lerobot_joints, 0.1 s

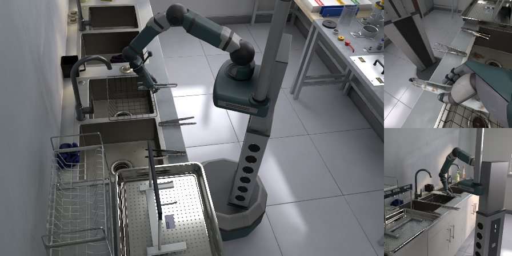R joints 0 62 82 68 -103, 488 -37 104, -31 -59 -75, -47 78 -42, 26, tips 15 26 125, 24 66 125, 6 67 125. Torso joints 772. Base. Camera -24 1459 1376, 14 -69 -71, -96 -26 7
{"j1.pos": 0.1, "j2.pos": 61.7, "j3.pos": 81.9, "j4.pos": 68.1, "j5.pos": -103.0, "grip.pos": 27, "thumb_x.pos": 15.2, "thumb_y.pos": 25.7, "thumb_z.pos": 124.8, "index_x.pos": 23.7, "index_y.pos": 66.1, "index_z.pos": 125.4, "middle_x.pos": 6.4, "middle_y.pos": 66.8, "middle_z.pos": 125.2, "t1.pos": 771.9, "forward.pos": 0.0, "left.pos": 0.0, "turn_left.pos": 0.0}

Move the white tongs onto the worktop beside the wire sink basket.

{"j1.pos": 0.5, "j2.pos": 65.2, "j3.pos": 79.3, "j4.pos": 74.5, "j5.pos": -116.4, "grip.pos": 11, "thumb_x.pos": 14.8, "thumb_y.pos": 29.3, "thumb_z.pos": 124.1, "index_x.pos": 23.4, "index_y.pos": 64.7, "index_z.pos": 124.7, "middle_x.pos": 7.0, "middle_y.pos": 65.1, "middle_z.pos": 124.5, "t1.pos": 771.9, "forward.pos": 0.0, "left.pos": 0.0, "turn_left.pos": 0.0}
